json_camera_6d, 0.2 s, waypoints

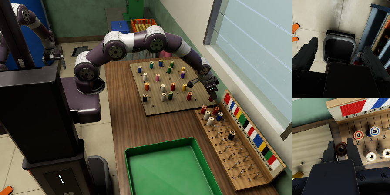R 361 -13 1098, 44 59 67, 16 68 -71, 25. L -600 -199 1352, -5 73 68, 97 -12 19, 94. Base. Camera 862, 5 -73 -68
{"right": {"position": [0.361, -0.013, 1.098], "rotation": [0.881, -0.426, -0.208, 0.162, 0.683, -0.712], "gripper": 0.025}, "left": {"position": [-0.600, -0.199, 1.352], "rotation": [-0.218, -0.675, 0.705, 0.975, -0.117, 0.189], "gripper": 0.094}, "base": [0.000, 0.000, 0.000]}

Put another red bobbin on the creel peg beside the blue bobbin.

{"right": {"position": [0.379, 0.020, 1.065], "rotation": [0.887, -0.395, -0.240, 0.107, 0.680, -0.726], "gripper": 0.021}, "left": {"position": [-0.600, -0.199, 1.352], "rotation": [-0.218, -0.676, 0.704, 0.975, -0.117, 0.190], "gripper": 0.094}, "base": [0.000, 0.000, 0.000]}
